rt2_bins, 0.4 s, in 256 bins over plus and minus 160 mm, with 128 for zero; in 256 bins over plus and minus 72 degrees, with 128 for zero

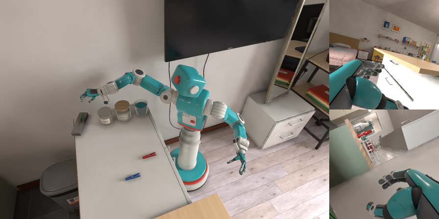R 345 -521 174, 28 -58 -76, 57 -54 62, 31, tips 10 10 82, 16 51 83, 4 51 83, -7 27 43, -14 25 39. L 308 310 7, 85 -48 -23, -53 -79 -30, 63, tips 10 8 81, 14 -69 82, 3 -70 83, -8 -70 80, -19 -69 68. Camera 906 210 899, -65 -30 -70, -41 91 -1

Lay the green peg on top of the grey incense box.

1 128 128 128 128 128 128 131 128 128 128 128 128 128 128 128 128 128 128 128 128 128 128 128 128 128 128 128 128 0 128 128 128 128 128 128 128 128 128 128 128 128 128 128 128
